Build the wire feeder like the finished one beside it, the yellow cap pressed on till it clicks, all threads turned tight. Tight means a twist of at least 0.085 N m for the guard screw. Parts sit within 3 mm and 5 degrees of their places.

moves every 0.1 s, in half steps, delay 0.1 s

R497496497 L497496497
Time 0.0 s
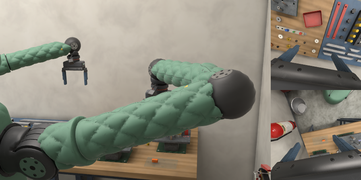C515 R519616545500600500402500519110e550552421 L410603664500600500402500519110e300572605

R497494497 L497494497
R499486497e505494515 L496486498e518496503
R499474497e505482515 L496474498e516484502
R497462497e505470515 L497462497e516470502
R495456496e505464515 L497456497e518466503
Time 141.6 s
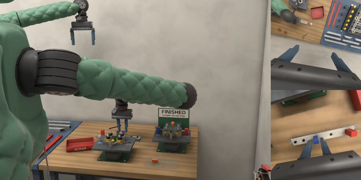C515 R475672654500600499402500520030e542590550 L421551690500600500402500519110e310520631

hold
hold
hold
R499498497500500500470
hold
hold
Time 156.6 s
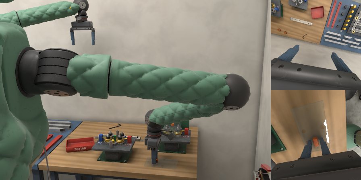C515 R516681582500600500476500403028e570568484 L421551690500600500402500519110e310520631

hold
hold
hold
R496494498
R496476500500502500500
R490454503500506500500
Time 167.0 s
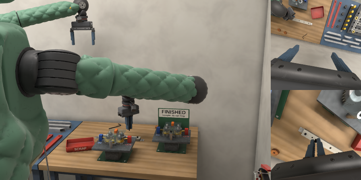C515 R483661643500600500421500439009e552579539 L420551690500600500402500519110e310520631

R466444439500462500500
R468456440498462499500
R466464439498462499500
R468470442500464500500
R471480445500466500500e505492493
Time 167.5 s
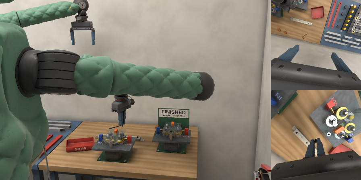C515 R475650628500600501446501416009e556575533 L421551690500600500402500519110e310520631

R475488451500470500500e504492495
R481496462498478499500
R487498478497486501500
R491500490
hold
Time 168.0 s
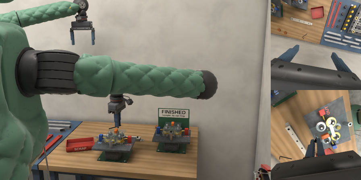C515 R470649620500600500462499408009e558573531 L420551690500600500402500519110e310520631

hold
hold
R497498497
R497504497503500499500
R496508498
R496510498
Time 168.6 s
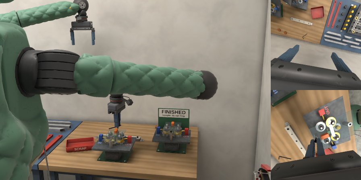C515 R470650620500600500462500408009e558574531 L421551690500600500402500519110e310520631

R496508498
R499508497
R499508497
R498506499
R499496497
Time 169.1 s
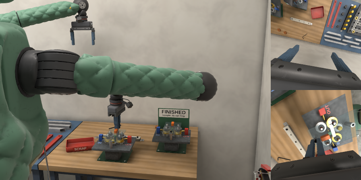C515 R470653620500600500462500408009e557575531 L420551690500600500402500519110e310520631

R498496499
hold
hold
hold
hold
R498498499500542500500
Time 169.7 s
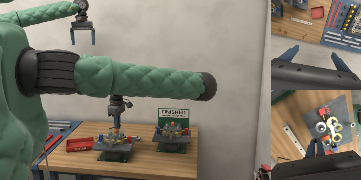C515 R470653620500600500462500408009e557575531 L421551690500600500402500519110e310520631

R498498499500582500500
R498498499500600500500
R498498499500602500500e493516506
R496498498500604500500
R496498498500606500500
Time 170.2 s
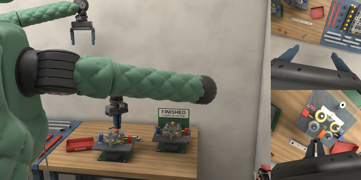C515 R470653620500600500410500457009e557579530 L421551690500600500402500519110e310520631

R497498497502604501500
R497498497502604501500e494516504
R497498497500602500500
R496498498499602502500
R496498498501602503500
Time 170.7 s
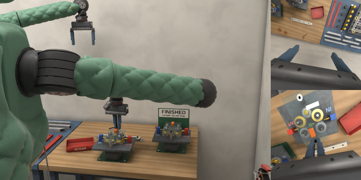C515 R470653620501600500412500547009e557583529 L421551690500600500402500519110e310520631

R494498498502602501500e492520503
R494498498502602501500
R494498498501602503500
R494498498501600503500
R494498498500596500500e491520505
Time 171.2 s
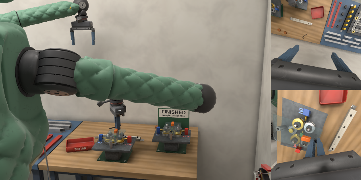C515 R471653620500600500484500599009e556587527 L421551690500600500402500519110e310520631

R494498498500562500500
R494498500502524501500
hold
hold
R498496499500500500500
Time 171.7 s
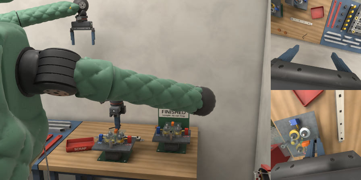C515 R471653620501600500521499598009e555588527 L421551690500600500402500519110e310520631

hold
hold
hold
R499496497500500500500
hold
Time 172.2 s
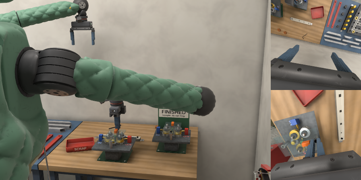C515 R471653620501600500521500598009e555588527 L420551690500600500402500519110e310520631

hold
hold
R499496497500500500510
R499496497500500500506
hold
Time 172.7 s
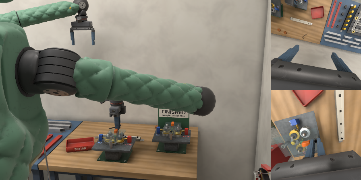C515 R471653619501600500522499598018e556588526 L421551690500600500402500519110e310520631

R496498498
hold
R496488498500498500500
R496476498
R496474498500470500500
R496484498500428500500
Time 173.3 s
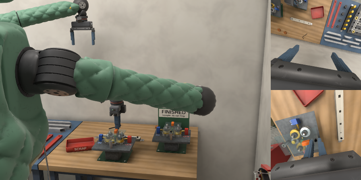C515 R471650620500600500519500598015e556587527 L421551690500600500402500519110e310520631

R497494497500398500500e498484514
R498496499500386500500
R498496499500384500500
R498498499501386498500
R497498497501384498500e495486517
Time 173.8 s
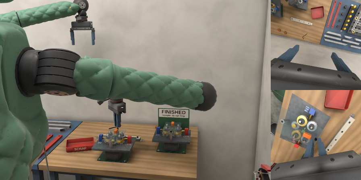C515 R470649620500600501433500574015e557583528 L421551690500600500402500519110e310520631

R497496497500386500500
R496494498498386499500
R496498498499384497500e495488517
R496498498501386498500
R498496499500386500500
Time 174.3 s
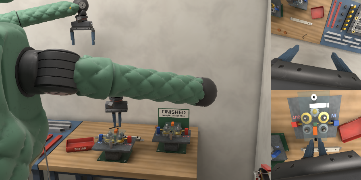C515 R470649620501600501402501481015e557578529 L421551690500600500402500519110e310519631

R499496497500386500500e497488514
R498496499500384500500
R496496498501386498500
R496496498501386498500
R497498497501388498500e493488517
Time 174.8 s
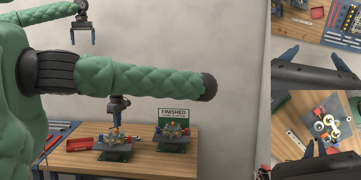C515 R470649620500600501465501406015e558575530 L421551690500600500402500519110e310520631

R497498497498384499500
R498494499498384499500
R496496498500386500500e493490517
R498496499501386498500
R499496497501386498500
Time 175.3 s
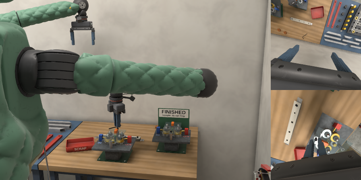C515 R470649620500600500563500422015e558570532 L421551690500600500402500519110e310520631

R497498497500386500500
R497498497500384500500e494490515
R498496499500388500500
R498496499500386500500
R498504499500416500500
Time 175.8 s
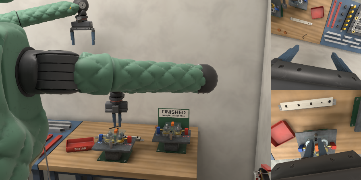C515 R470649620500600500599500514015e558567533 L421551690500600500402500519110e310520631

R496516498501460498500e491504516
R497518497
hold
R499500497
hold
